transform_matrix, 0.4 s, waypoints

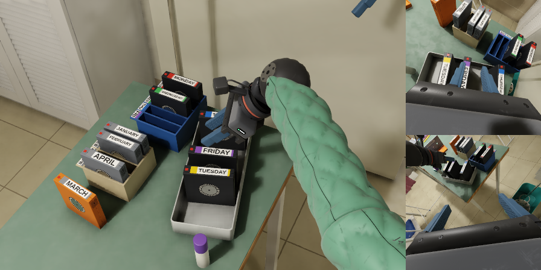R 806 -98 272, 41 64 -65, 75 -65 -16, 110. L 944 272 150, 65 20 -73, 30 -96 1, 36. Camera 605 829 887, 36 -56 -75, -88 -47 -7
right matrix: 0.521 0.747 0.413 0.806 0.421 -0.646 0.637 -0.098 0.743 -0.158 -0.651 0.272; gripper: 0.110
left matrix: 0.700 0.296 0.650 0.944 0.221 -0.955 0.197 0.272 0.679 0.006 -0.734 0.150; gripper: 0.036

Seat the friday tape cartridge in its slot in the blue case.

right matrix: 0.521 0.746 0.414 0.807 0.420 -0.646 0.637 -0.098 0.743 -0.159 -0.650 0.271
left matrix: 0.700 0.306 0.646 0.926 0.227 -0.952 0.205 0.284 0.677 0.003 -0.736 0.142
